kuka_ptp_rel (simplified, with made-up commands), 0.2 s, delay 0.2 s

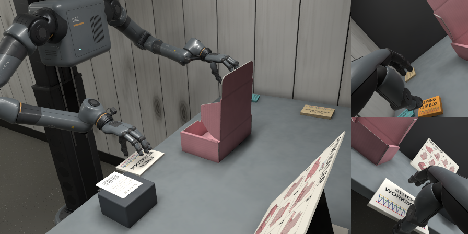R joints -11 60 -49 119 -45 -53 103, 437 -238 37, 41 -6 -91, 90 -14 41, 96, tips 17 -11 122, 29 104 124, 6 109 123, -18 107 120. L joints 0 52 -22 109 9 -25 41, 610 284 144, 49 -11 -87, -85 19 -50, 62, tips 17 -8 123, 27 -86 125, 6 -86 124, -16 -86 121. Torso joints 692. Base. Camera 1032 -1052 627, -42 80 -43, 90 43 -8

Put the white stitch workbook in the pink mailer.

R: PTP_REL {A1 -0.92, A2 -1.61, A3 -0.51, A4 -3.72, A5 -9.27, A6 -1.00, A7 6.69}
R: GRIP(90.1)
R: SET_thumb({thumb_x -0.1, thumb_y 6.0, thumb_z 0.9})
R: SET_index({index_x -0.4, index_y -4.2, index_z 0.4})
R: SET_middle({middle_x 0.0, middle_y -4.2, middle_z -0.4})
R: SET_ring({ring_x 0.2, ring_y -2.7, ring_z 0.0})
L: PTP_REL {A1 0.07, A2 -0.01, A3 -0.04, A4 -0.07, A5 0.03, A6 0.00, A7 -0.01}
